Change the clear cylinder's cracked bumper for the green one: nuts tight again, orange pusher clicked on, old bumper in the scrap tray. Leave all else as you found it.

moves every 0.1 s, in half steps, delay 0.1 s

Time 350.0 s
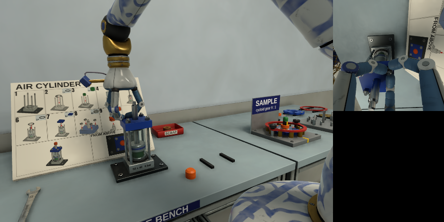C511 R468532383500600500515500599013t500488629i516499631m490511630e520443326

R502498501500502500500m497501500
Rm499500500
Ri500502500m501500500
hold
R500498500
R500486500t500498500i500502500m499499500
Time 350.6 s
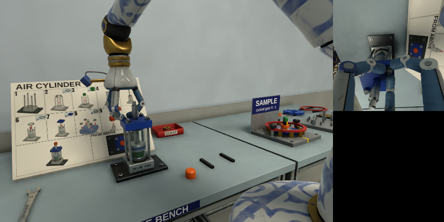C511 R468532383500600500516500599017t500486629i518501631m488512630e520443326

R500474500t500497502i500503501m498499502
R500474500500496500500t500497502i499505501m497499502
R500480500500492500500t500498502i499505501m497499502
R500478500500482500500t500498502i499504501m497499502
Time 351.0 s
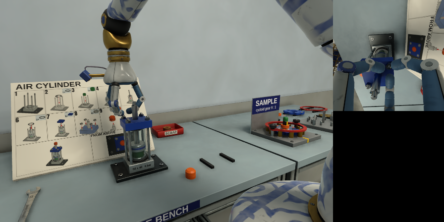C511 R468528383500600500515500599018t500483631i518505632m487511631e521443325

R500474500500474500500m498499501
R500470500500468500500i500502501
R501468498500464500500i500501500m499500500
R504468498500460500500
